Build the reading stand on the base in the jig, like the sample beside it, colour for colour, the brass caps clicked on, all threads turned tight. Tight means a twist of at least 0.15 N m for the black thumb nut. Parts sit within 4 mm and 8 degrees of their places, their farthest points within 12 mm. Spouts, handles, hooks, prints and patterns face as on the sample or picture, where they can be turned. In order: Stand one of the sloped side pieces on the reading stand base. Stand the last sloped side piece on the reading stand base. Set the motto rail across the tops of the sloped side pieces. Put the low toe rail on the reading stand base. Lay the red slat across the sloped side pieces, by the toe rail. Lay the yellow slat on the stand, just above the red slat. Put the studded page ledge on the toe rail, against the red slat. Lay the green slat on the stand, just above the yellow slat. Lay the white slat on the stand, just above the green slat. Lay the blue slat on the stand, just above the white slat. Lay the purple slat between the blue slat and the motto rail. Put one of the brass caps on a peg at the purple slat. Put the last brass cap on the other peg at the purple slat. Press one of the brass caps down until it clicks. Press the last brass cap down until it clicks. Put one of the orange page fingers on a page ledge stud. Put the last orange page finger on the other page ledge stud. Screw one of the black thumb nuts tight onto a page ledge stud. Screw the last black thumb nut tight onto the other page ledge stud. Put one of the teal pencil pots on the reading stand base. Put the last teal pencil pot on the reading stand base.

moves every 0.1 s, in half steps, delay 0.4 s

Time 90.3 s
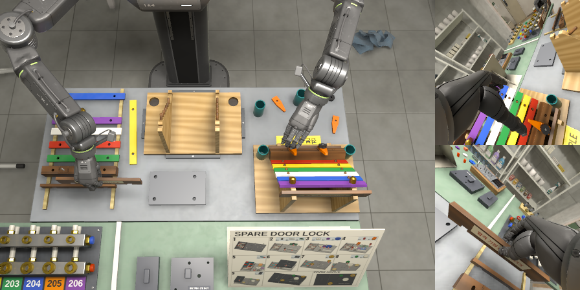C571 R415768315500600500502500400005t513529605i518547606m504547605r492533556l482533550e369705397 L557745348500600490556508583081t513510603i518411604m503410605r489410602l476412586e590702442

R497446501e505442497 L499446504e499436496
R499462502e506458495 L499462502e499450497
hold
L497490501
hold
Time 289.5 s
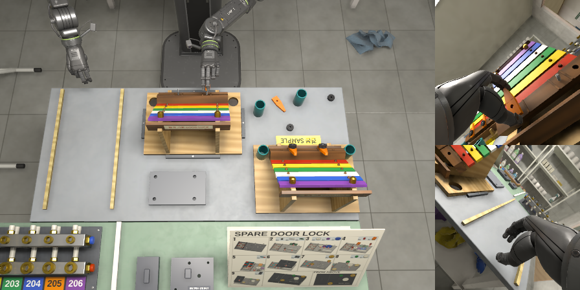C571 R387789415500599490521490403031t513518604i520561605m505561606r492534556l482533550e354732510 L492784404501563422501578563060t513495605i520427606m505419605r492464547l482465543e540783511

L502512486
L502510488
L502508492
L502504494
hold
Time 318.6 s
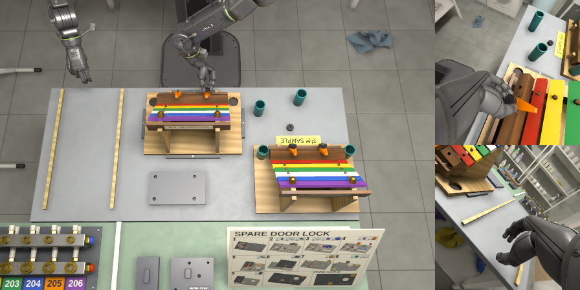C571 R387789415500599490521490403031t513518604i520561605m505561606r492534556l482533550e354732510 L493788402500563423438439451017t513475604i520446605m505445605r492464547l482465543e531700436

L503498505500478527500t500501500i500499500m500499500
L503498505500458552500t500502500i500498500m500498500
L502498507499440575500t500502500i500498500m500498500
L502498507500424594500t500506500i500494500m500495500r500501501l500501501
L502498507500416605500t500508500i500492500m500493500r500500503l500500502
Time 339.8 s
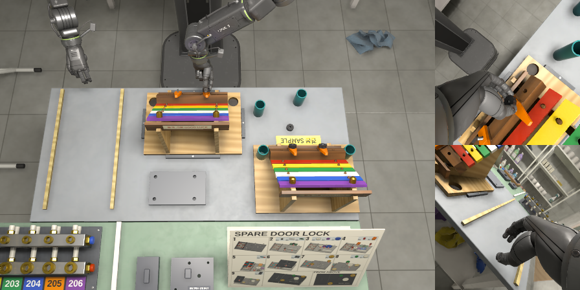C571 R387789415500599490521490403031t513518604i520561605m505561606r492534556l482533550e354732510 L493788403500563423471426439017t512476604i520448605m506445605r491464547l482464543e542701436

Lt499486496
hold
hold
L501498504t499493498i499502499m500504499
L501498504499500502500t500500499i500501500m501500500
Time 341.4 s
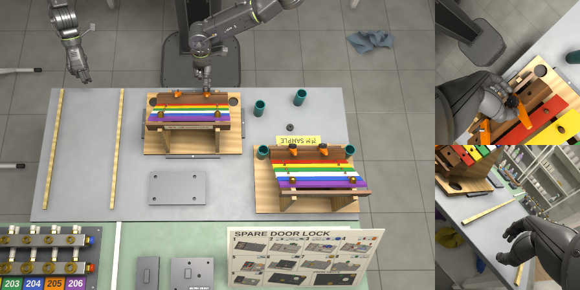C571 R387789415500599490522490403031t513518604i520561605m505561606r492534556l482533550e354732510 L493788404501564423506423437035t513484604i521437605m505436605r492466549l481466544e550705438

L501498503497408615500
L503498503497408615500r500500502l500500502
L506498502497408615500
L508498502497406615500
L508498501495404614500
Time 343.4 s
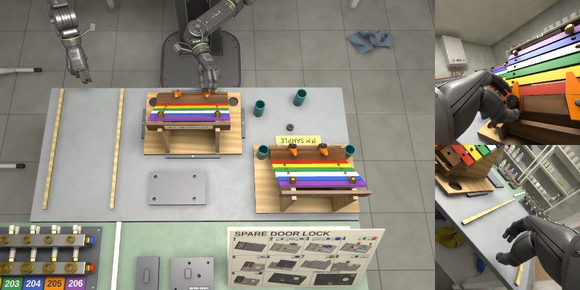C571 R387789415500599490521490403031t513518604i520561605m505561606r492534556l482533550e354732510 L493788404500564423439561550037t513485604i520436605m505436605r491466556l482467550e529783507

hold
Lt500495500i500505500m500505500
L502500501t500490500i500510500m500510500
Lt500496500i500501500m500502500r500500499
L503498499t500501500i500501500m500501500r500501500
Lt500497500i500504500m500504500
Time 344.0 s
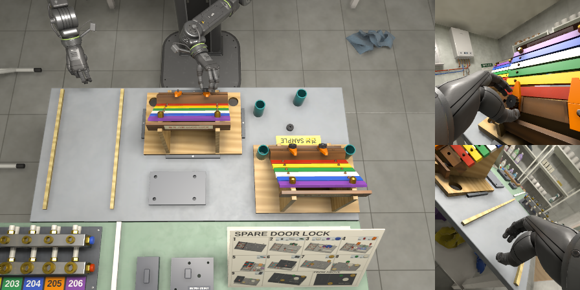C571 R387789415500599490521490403031t513518604i520561605m505561606r492534556l482533550e354732510 L493788404501564423433557547037t513485604i520436605m505436605r491466556l482467550e525783506

L502498501500502500500t500497500i500505500m500505500
L501498503499510489500t500496500i500504500
L501498503500522475500i500501500e544502493
L499498502499544449500t500492498i500504499m500503498r500499498l500500499e593498477
L500498500500562427500t501486496i499507498m500506497r500500497l501500498e630490466
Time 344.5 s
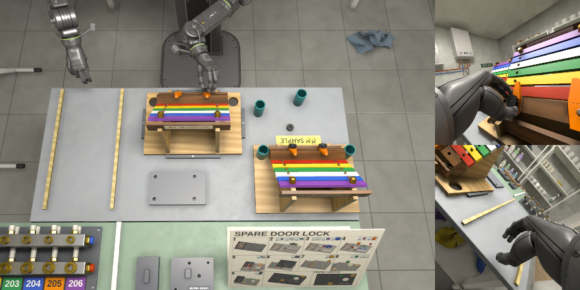C571 R387789415500599490521490403031t513518604i520561605m505561606r492534556l482533550e354732510 L493788403501564423433557547023t513479604i520444605m505444605r492467556l482467550e525783506

L502500501500578406500t501485496i499507498m500507497
L501500503502586396500t501485496i499508498m500508498r500500498l501500498
L501500504501592389500r500500498l501500498
L501500504501594389500r500500498
L501500503500596389500t501486496i499506498r500500498l500500498e650398398
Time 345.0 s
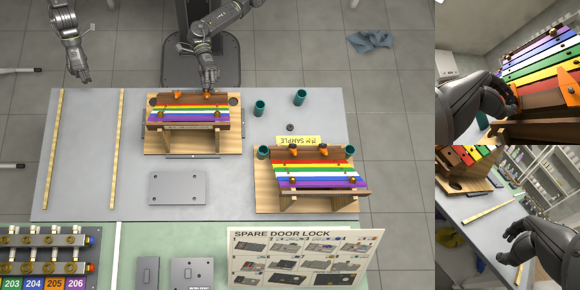C571 R387789415500599490522490403031t513518604i520561605m505561606r492534556l482533550e354732510 L492788403501564423463572559017t513476604i520446605m505446605r492466554l482467549e536783504

L501500503500596389500t501488497i499504499m500505498r500500498l500500498
L501500503502596387500t501490497i499503499m500504498r500500498
L503500503502594387500t501492498i499502499r500499498l500500498
L505500504502594387500t501493498m500503499l500499499
L507500504502594387500t502490498m500503499l500499499e511286346
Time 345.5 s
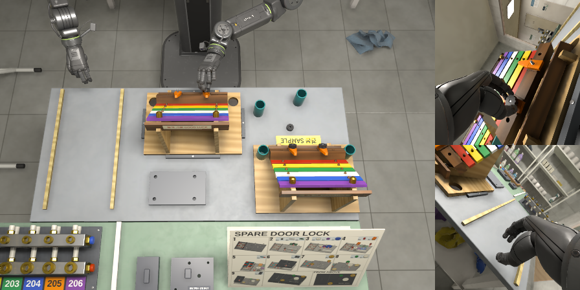C571 R388789415500599490522490403031t513518604i520561605m505561606r492534556l482533550e354732510 L492788403501564423555564554017t512476604i520447605m505447605r492467551l483467546e566773492

L507500504504594388500t502485496i500504499m500505498r500499499
L508500502505594386500t502482495i500504499m500506498l500499499
Re501502498 L511498499503592384500e374258374
L514496494501592383500t500483495i500503499m500504499r500499499e350292404
L514494494499590382500t499484496i500501500m500502499e359360434
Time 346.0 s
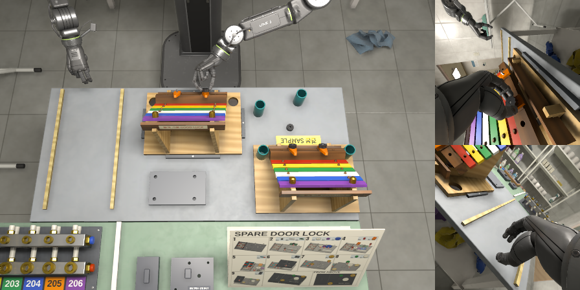C571 R388789415500599490521490403031t513518604i520561605m505561606r492534556l482533550e354732510 L491788404500563422600500500018t513479605i519448604m505447605r492466549l482466544e581741464

L510494495501592383500t498487496e375430456
L507496498503594384500t498490497e385478466
L504498499505594384500t498492498e396516471
L502498501507592387500m500506498e392524476
L497498501504586394500t499490497i499503499
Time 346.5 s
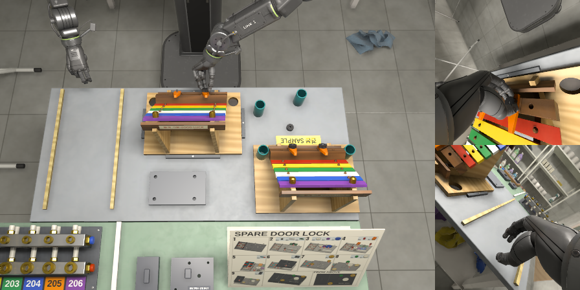C571 R387789415500599490521490403031t513518604i520561605m505561606r492534556l482533550e354732510 L493788403501562422555435448016t515476604i520449604m505446605r492464547l482465543e562701442

L495498503502570413500t499489497
L495498503500552433500
L497498501501532458500t498487496
Li499504499
hold
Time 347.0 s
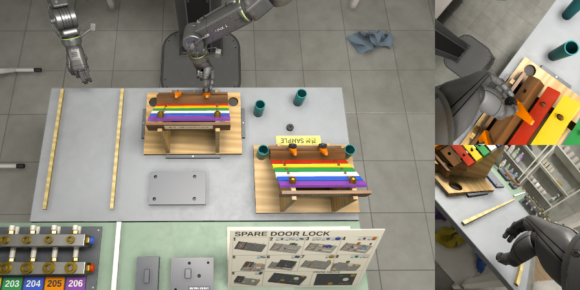C571 R387789415500599490521490403031t513518604i520561605m505561606r492534556l482533550e354732510 L494788403500564423464428441016t514477604i520450604m505447605r492464547l482465543e542700436

hold
hold
hold
L497500503t499494498i500502499m500503499
L498498506499500502500t501500500i500501500m500501500
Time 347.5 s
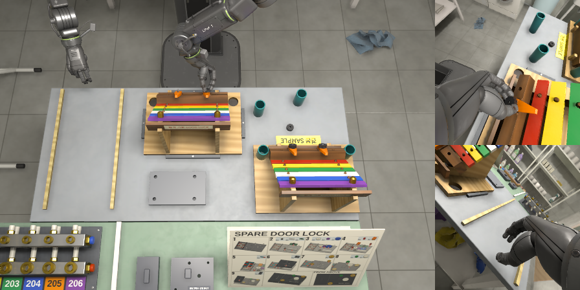C571 R387789415500599490521490403031t513518604i520561605m505561606r492534556l482533550e354732510 L493788403501564423438440449016t514476604i519449605m505446605r492464547l482465543e532700435

L498498506498490512500t500501500i500499500m500499500
L498498506498478527500t499501500i500498500m500498500
L498498506498458552500t499502500i500498500m500498500
L500498506499440575500t499503500i499497500m500497500
L502498507500424594500t499508500i500490500m500492500r500500502l500500502
L503496505498414604500i500490500r500501503l500501503e634536526
L503496505499408611500t499504500r500502504l501502503
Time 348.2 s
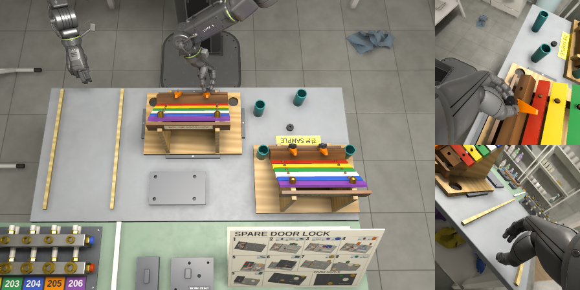C571 R387789415500599490521490403031t513518604i520561605m505561606r492534556l482533550e354731510 L493788403501564423443437447020t515478604i520448605m506445605r492464547l482465543e533700435

L501496504498406613500r500501505l500501504
L501496504500408613500m500499500
L501496503499408615500r500500503l500500503
L501498503499408615500
L503498503497408615500r500500501
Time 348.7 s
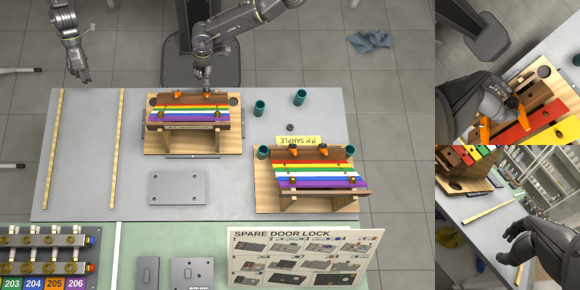C571 R387789415500599490522490403031t513518604i520561605m505561606r492534556l482533550e354731510 L493788404502564423525425439037t513486604i520436605m506436605r492466551l482467546e561708441

L503498503497408615500
L506498502497406615500
L508498502495406614500
L510498501496404612500e445698680
L511500499496404612500r500500501
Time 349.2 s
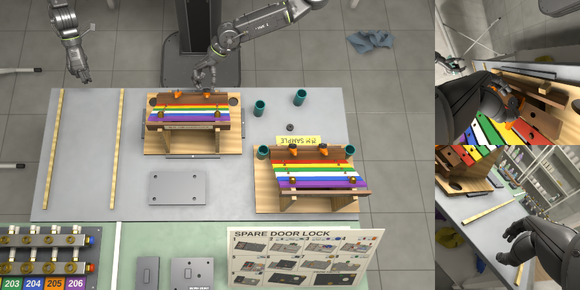C571 R387789415500599490522490403031t513518604i520561605m505561606r492534556l482533550e354731510 L492788404501565424591468474037t513486604i520436605m506436605r492466555l482467550e578727454

L513502500498402613500
L515504500498402613500e289644704
L520510502500400611500e275598674
L520514504500400611500e304556616
L516512503500400611500e353524546
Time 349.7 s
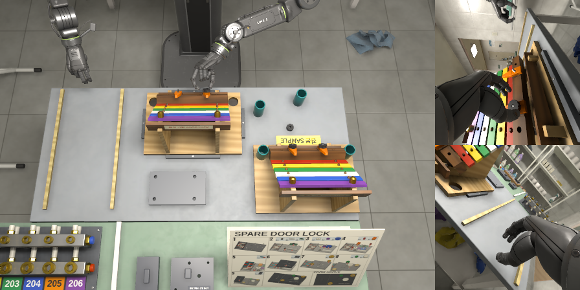C571 R387789415500599490521490403031t513518604i520561605m505561606r492534556l482533550e354732510 L490786404499564424579547539037t513486604i520436605m506436605r492466555l482467550e569771491

L508504501497404608500e399508487
L504498499495410603500e430500450
L502496501494426584500e440498452
L501496503497442564500
L501498504498464539500
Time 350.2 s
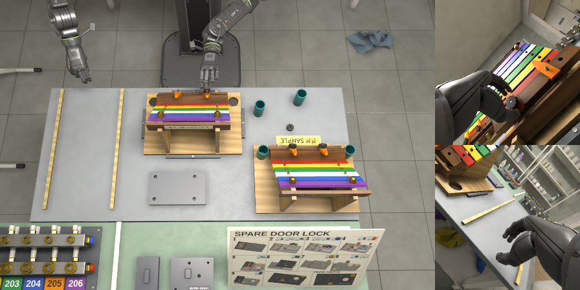C571 R387789416500599490521490403031t513518604i520561605m505561606r492534556l482533550e354732510 L492788404500565424502576565037t513486604i520436605m506436605r492466556l482467550e540783512

hold
hold
hold
hold
hold
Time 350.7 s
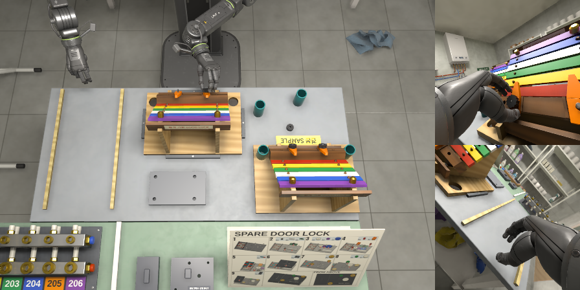C571 R387789415500599490521490403031t513518604i520561605m505561606r492534556l482533550e354732510 L493788403501564423436559549037t513486604i520436605m506436605r492466556l482467550e528783506

L500500500t499497500i500502500m500502500
Lt499492500i500507500m500508500
L501498498t500497500i500503500m500503500
L501498498t501494499i500502500m500502499r500500499
L501498498t500499500i500501500m500502500r499500500
L501498498501502498500t500497500i500504500m500504500
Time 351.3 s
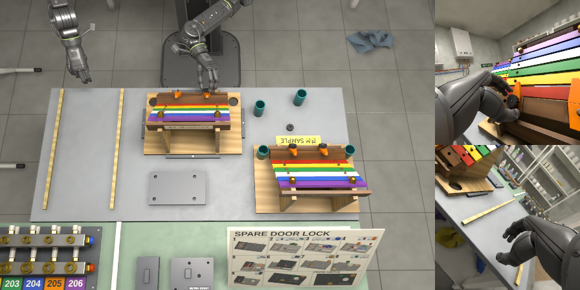C571 R387789415500599490521490403031t513518604i520561605m505561606r492534556l482533550e354732510 L493788403501564423433557546032t512483604i520438605m506438605r492466556l482467550e526783505

L502498501499510489500t500497501
L502498501500522475500i500504500m500504500
L501498503501542450500t500498499i500499500m500501500
L502498501500562427500t501492497i500502499m500502499r500500498l500500499e612494483
L502500501500578408500t501486496i499505499m499505498l501500498
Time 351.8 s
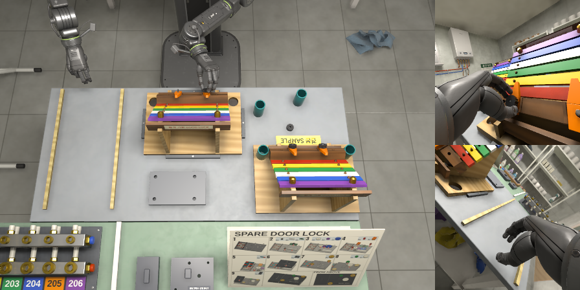C571 R387789415500599490521490403031t513518604i520561605m505561606r492534556l482533550e354732510 L492788403501564423434558548022t513478605i520443605m506444605r491466556l482467550e526783505

L503500503502586396500t501486496i499506499m499506498r500500497
L503500505501592389500t500487496i499505499m500508497l501500498e664446439
L501500504500594387500t499487496i500505498m500509497r500500498l501500498
L501500503500596387500r500500498e658396393
L503500503500596387500i500505499r500500498l500500498
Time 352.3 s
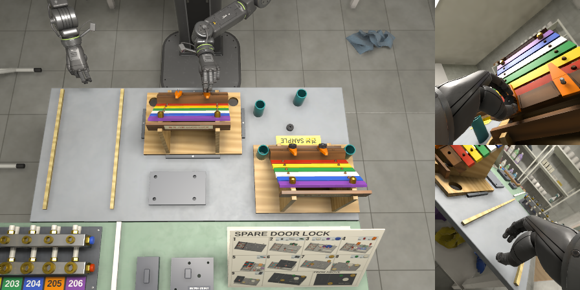C571 R387789415500599490522490403031t513518604i520561605m505561606r492534556l482533550e354732510 L492788403501564423480575563017t514475604i519446604m505444605r491466554l482467548e541783503

L503500503502596387500i499503500r500500498
L505500504502596387500
L508500502502594387500t498486496r500499498l500499498e553300345
L508500502502594387500
L508500502504594388500
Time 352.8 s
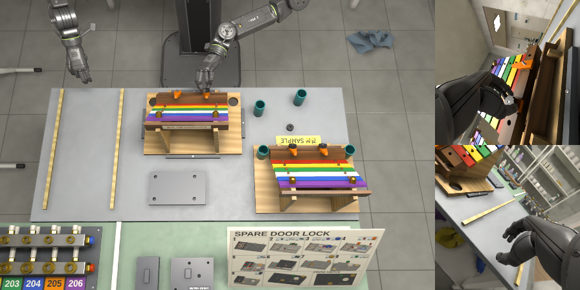C571 R388789415500599490522490403031t513518604i520561605m505561606r492534556l482533550e354732510 L491788403501563423577548541016t514475604i520448604m505446605r491466551l482467545e575763482

L508500501503594385500i500501499m500505498r500499498l500499499
Re500502500 L511498499503592384500e376258375
L514496494501592383500t497485496i501499500m501503499r500499499e354296404
L513494493502590381500t497484495r500499499e357358434
L510494495501592383500t498483494i500501500m500505498e380436456
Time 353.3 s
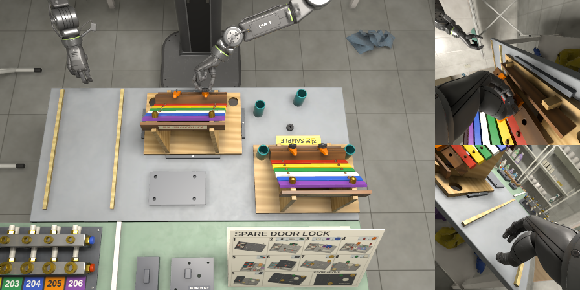C571 R388789415500599490522490403031t513518604i520561605m505561606r492534556l482533550e354732510 L491789404500563422598485487016t514477605i519449604m505448604r492466549l482466544e580733458

L506496500503594384500t498486495e387480466
L504498501505594384500i499504499m500509497e391506472
L501498503507592387500t499488496e392522476
L499498504504586394500t500487496
L499498504502570413500t500486496i500502499
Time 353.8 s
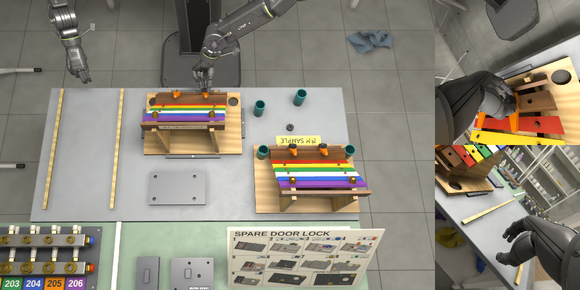C571 R387789415500599490521490403031t513518604i520561605m505561606r492534556l482533550e354732510 L493788403501562422528425441016t513474604i520447604m505444605r492464547l482465543e554699439

L499498504502552434500
L501498504501532458500
hold
L501500503
hold
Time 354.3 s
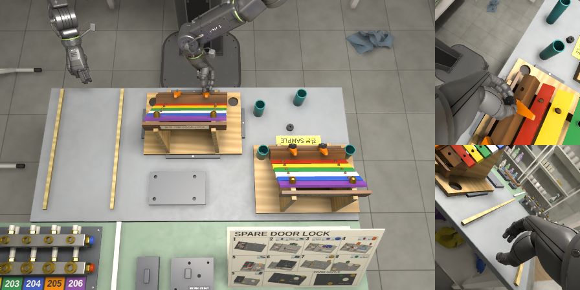C571 R387789415500599490521490403031t513518604i520561605m505561606r492534556l482533550e354731510 L493788403500564423452432444016t513476604i520449604m506446605r492464547l482465543e538701436

hold
hold
L501498503t500493498i500501500m499504498
L501498504499498502500t500501500i500501500m500501500
L503498505501490511500i500499500m500499500
L502498507500478527500t500502500i500498500m500499500
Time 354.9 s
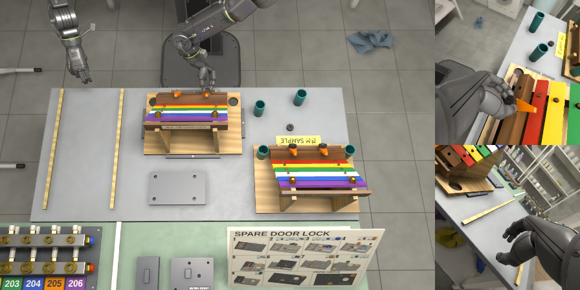C571 R387789415500599490521490403031t513518604i520561605m505561606r492534556l482533550e354731510 L493788403501564423438440450016t513475604i520448604m506445605r492464547l482465543e532701435

L502498507498458552500t500502500i500497500m500498500
L502498507499438575500t500502500i500497500m500497500
L503496505498424592500t500507500i500492501m500493500r500501503l500500502
L503496505498414604500l500501503e632534527
L501496504499410611500i500494501r500501506l501502505
L501496504500408613500t500503500r500501504
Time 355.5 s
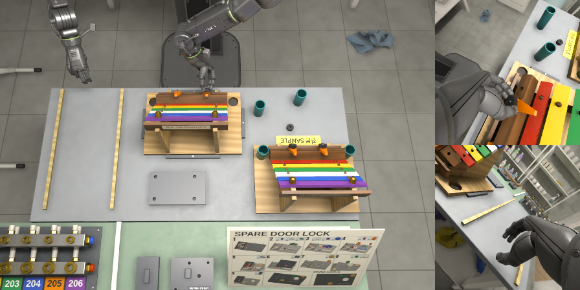C571 R387789415500599490521490403031t513518604i520561605m505561606r492534556l482533550e354731510 L493788403501564423450434444021t513478604i520445604m506443605r492464547l482465543e536701436

L501496504499406615500i500498500r500500503l500500502
L501496504499406615500r500500502l500500501
L501498504499408615500l500500501
L501498503497408615500l500500501
L503498503497408615500r500500501l500500501
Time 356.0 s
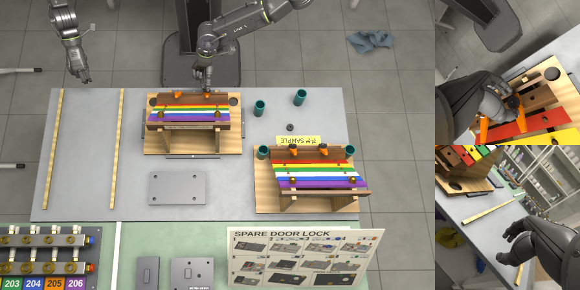C571 R387789415500599490522490403031t513518604i520561605m505561606r492534556l482533550e354731510 L492788404502564423534427441036t513485604i520437606m506436605r492466552l482467548e561708441

L506496502497406615500
L508496502495406614500
L510498501495406614500l501500501
L510500501495404614500
L515502500498402613500
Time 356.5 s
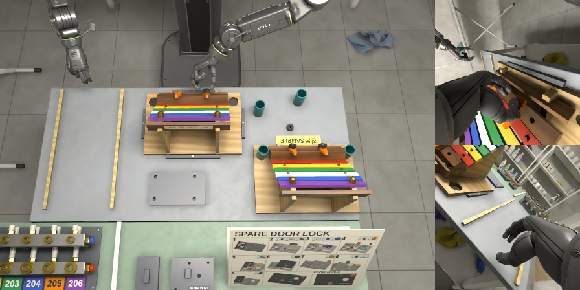C571 R387789415500599490522490403031t513518604i520561605m505561606r492534556l482533550e354731510 L491788404501565424599490492037t513486604i520436605m506436605r492466555l482467549e581742464

L518506502499400611500e291640702
L520512502501400609500e286594665
L518514504501400609500e316554603
L512510502499402611500e363524536
L508502502497404610500e405510482
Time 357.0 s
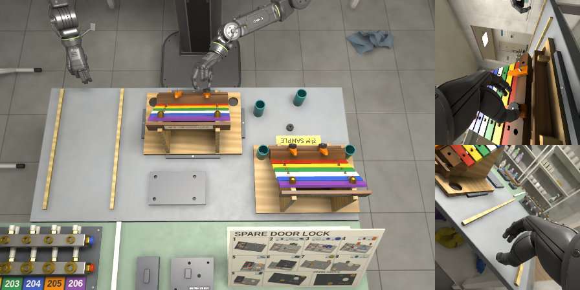C571 R387789415500599490521490403031t513518604i520561605m505561606r492534556l482533550e354731510 L490786404498564423573554543037t513486604i520436605m506436605r492466555l482467550e568771492

L504498501495410603500e423502457
L501496503494426584500
L501498503497444564500
L499498504498464539500
hold
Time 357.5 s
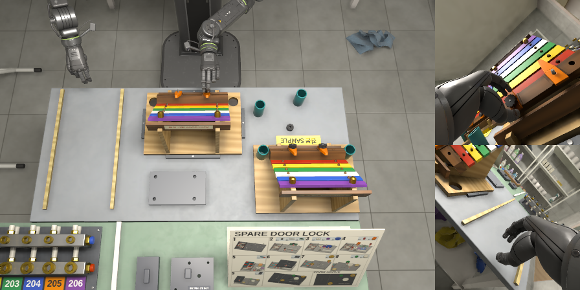C571 R387789415500599490521490403031t513518604i520561605m505561606r492534556l482533550e354732510 L492788404500566424483575565037t513486604i520436605m506436605r492466555l482467550e537783510

L501498503
hold
hold
hold
L502500501t500498500i500503500m500503500
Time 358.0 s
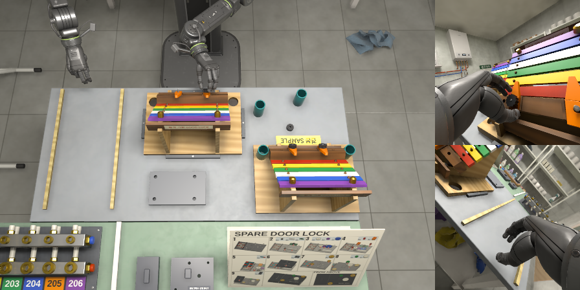C571 R387789415500599490521490403031t513518604i520561605m505561606r492534556l482533550e354732510 L492788404501564423433558547037t513486604i520436605m506436605r492466555l482467550e525783506

Lt500492500i500509500m500505500
L503500497t500490500i500505500m500505500
L504498495t500496500i500506500m500505500
Lt500497500i500504500m500505500
L504496499500502500500t500501500i499501500m500501500
L504496501499510489500t500495499i499502499m500502499l500500499
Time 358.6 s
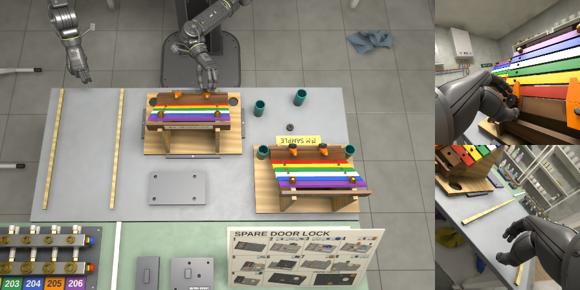C571 R387789415500599490521490403031t513518604i520561605m505561606r492534556l482533550e354732510 L492788403501564423433557547026t513480604i520442605m506440605r492466555l482467550e525783506

L504498501500522475500t501489497i499505498m499504498r500500498l500500498e544502493
L502498501499542449500t501483495i499507498m499507497
L502498501500562427500t501485496r500500498l501500498
L501500503500578408500i499507498m500506498r500500498l501500498
L501500503502588396500r500500498e658466458
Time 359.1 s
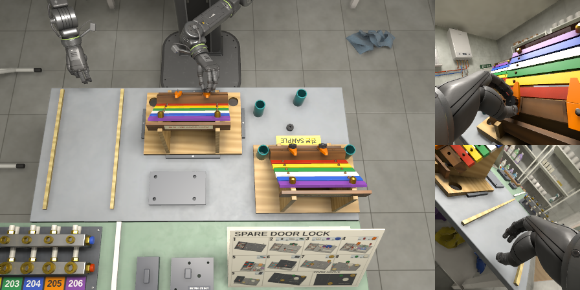C571 R387789415500599490521490403031t513518604i520561605m505561606r492534556l482533550e354732510 L493788403501564423435559548020t513477604i520446605m506444605r492466555l482467550e526783505

L501500504501592389500r500500498l500500498
L501500503500594387500r500500498l500500498e664422413
L501500504500596387500
L501500504500596387500t500486496r500500498l500500498
L501500504502596387500e617344357
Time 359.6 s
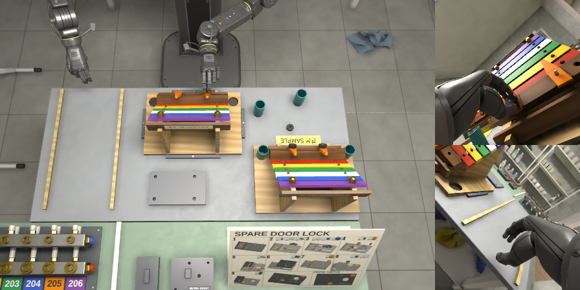C571 R387789415500599490522490403031t513518604i520561605m505561606r492534556l482533550e354732510 L492788403501564423499577564017t513475604i519446605m505445604r492466552l483467547e546782502

L503500503502596387500
L508500502502594387500r500499498l500499499
L508500502502594387500
L508500502502594387500e469268347
L508500502505594386500e422256356
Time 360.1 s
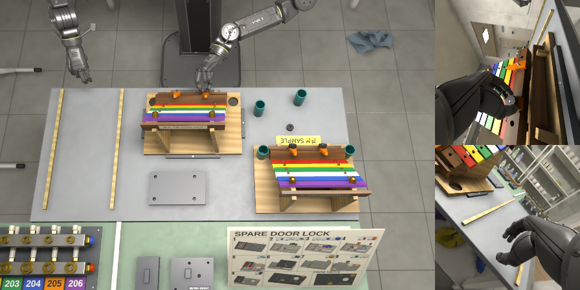C571 R388789415500599490521490403031t513518604i520561605m505561606r492534556l482533550e354732510 L491788403501563423583542536017t513476604i519448604m505446604r492466549l482467544e575763482

Re501500498 L511498499503594384500i500503499m500503499r499499499l500499500e376256375
L514496496502592381500t501482495i500501500e356298404
L514496494502590381500e357360434
L511496497501592383500t501482494i500503499e378432455
L506498500505594384500t501485495i499506498m500505498e385480466
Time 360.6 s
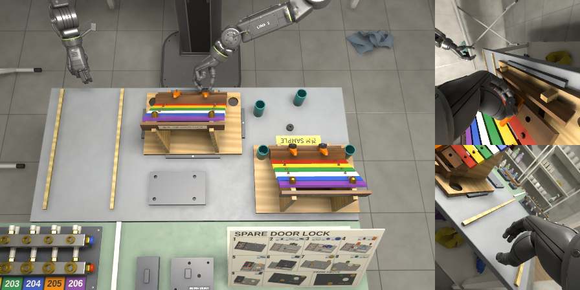C571 R388789415500599490522490403031t513518604i520561605m505561606r492534556l482533550e354731510 L491789404499563422588464470017t512479605i519450604m505448604r492465547l482466543e573715448

L504498501505594384500t501486496m500506498e391508472
L503500503506592389500t501487496m500507498e394524477
L501498503504586394500
L499498504502570413500
L499498502502552434500
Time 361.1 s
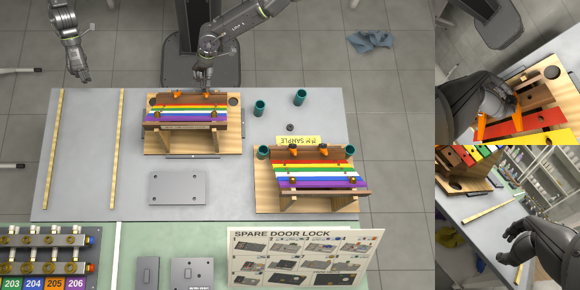C571 R387789415500599490521490403031t513518604i520561605m505561606r492534556l482533550e354731510 L493788403501563422509422438017t513475604i520447605m505445604r491464547l482465543e550699438

L499498502501532458500
hold
hold
hold
hold
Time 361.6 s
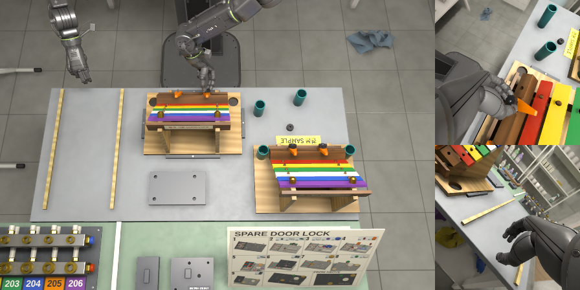C571 R387789415500599490521490403031t513518604i520561605m505561606r492534556l482533550e354731510 L493788403501564423444436447017t513476604i519447604m505446605r491464547l482465543e535701435

L501498503t499489497i499504499m500504499
L503498505499498502500t500496499i500502500m500501500
L503498505500490513500t500501500i500499500m500499500
L502498507500478527500t500501500
L502498507498458552500t500502500i500498500m500498500
L502496507498440573500t500502500i500498500m500498500
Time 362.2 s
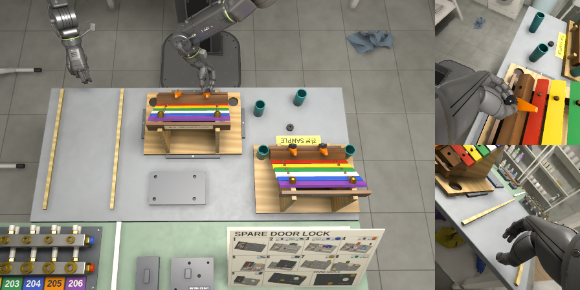C571 R387789415500599490521490403031t513518604i520561605m505561606r492534556l482533550e354731510 L493788403501564423438440449018t513476604i520446605m505445605r491464547l482465543e531701435

L503496505498424592500t500505500i500494500m500494500r500501501l500500501
L503496503498414604500t500507500i500492500m500493500r500502503l500501503
L503496505499408611500r500501505l500501502
L501496504500408613500t500503500r500501503l501502504
L501496504499408615500m501499500r500500502l500500503
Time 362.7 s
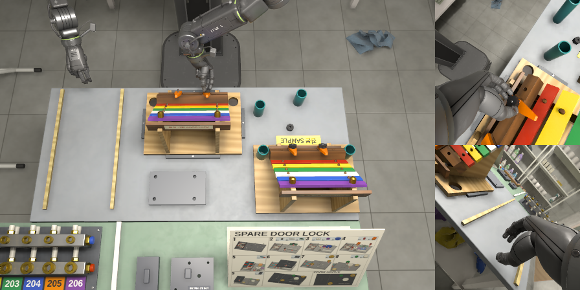C571 R387789415500599490522490403031t513518604i520561605m505561606r492534556l482533550e354731510 L493788404501564423478425438025t513480604i520443605m505442605r491464547l482465543e545703436

L501496503499408615500i500499500r500500502
L501498503499406615500l500500501
L503498503497406615500r500500502l501500501
L503498503497406615500r500500502
L506496502497408615500l500500501
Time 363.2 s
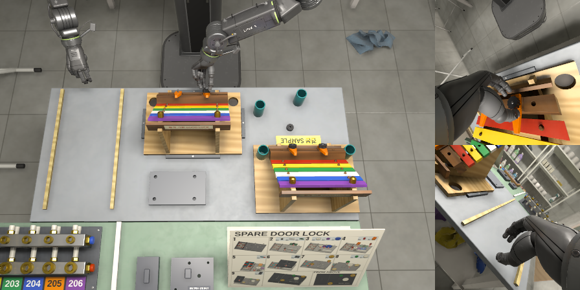C571 R387789415501599490522490403031t513518604i520561605m505561606r492534556l482533550e354731510 L492788404502564423568443454037t513486604i520436605m505436605r491466552l481466548e571717446

L508496501495406614500r500500502
L510498501495406614500
L510500501495404614500
L515502500496402612500e337674709
L518506502498400613500e289640704
